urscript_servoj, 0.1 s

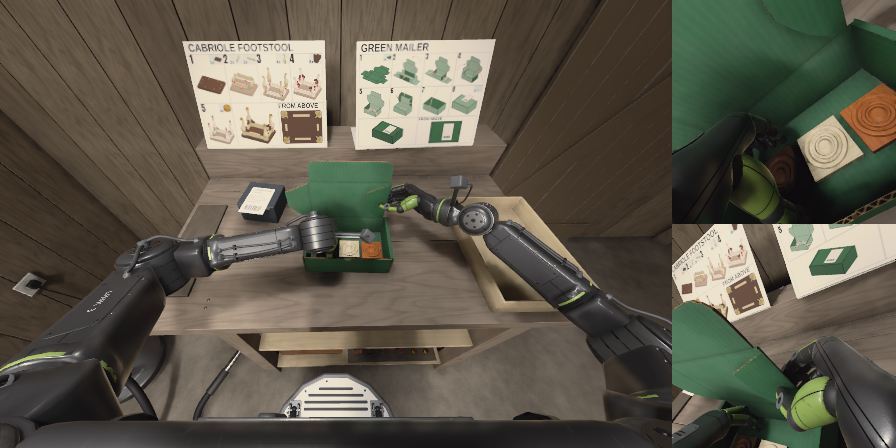R joints 34 50 -40 103 85 -30 46, 529 -122 995, 2 91 -42, 100 -2 1, 0, tips 15 47 117, 20 62 123, 4 64 122, -12 65 121, -27 69 109. L joints 60 22 -81 106 26 -86 78, 477 14 877, 1 0 -100, -100 4 -2, 82, tips 14 3 124, 20 -93 126, 3 -96 125, -12 -97 121, -28 -97 106. Torso joints 444. Base. Head 0 49. Camera 99 -3 1411, 66 0 -75, 0 -100 0
servoj([0.5873, 0.8750, -0.6949, 1.7958, 1.4824, -0.5260, 0.8052]) # right
rq_move(254) # right
set_thumb([0.015, 0.047, 0.117]) # right
set_index([0.020, 0.062, 0.123]) # right
set_middle([0.004, 0.064, 0.122]) # right
set_ring([-0.012, 0.065, 0.121]) # right
set_little([-0.027, 0.069, 0.109]) # right
servoj([1.0550, 0.3875, -1.4141, 1.8458, 0.4540, -1.5025, 1.3614]) # left
rq_move(37) # left
set_thumb([0.014, 0.003, 0.124]) # left
set_index([0.020, -0.093, 0.126]) # left
set_middle([0.003, -0.096, 0.125]) # left
set_ring([-0.012, -0.097, 0.121]) # left
set_little([-0.028, -0.097, 0.106]) # left
set_torso([0.444])
set_base([0.000, 0.000, 0.0000])
set_head([-0.0015, 0.8508])

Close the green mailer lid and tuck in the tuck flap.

servoj([0.6172, 0.8333, -0.7162, 1.7756, 1.4410, -0.5397, 0.8365]) # right
rq_move(255) # right
set_thumb([0.019, 0.064, 0.109]) # right
set_index([0.020, 0.043, 0.117]) # right
set_middle([0.004, 0.054, 0.120]) # right
set_ring([-0.012, 0.058, 0.119]) # right
set_little([-0.027, 0.064, 0.109]) # right
servoj([1.0423, 0.3898, -1.4260, 1.8338, 0.4454, -1.4841, 1.3607]) # left
rq_move(48) # left
set_thumb([0.015, -0.001, 0.125]) # left
set_index([0.021, -0.094, 0.126]) # left
set_middle([0.004, -0.094, 0.126]) # left
set_little([-0.028, -0.098, 0.106]) # left
set_base([0.000, 0.000, 0.0004])
set_head([-0.0004, 0.8483])
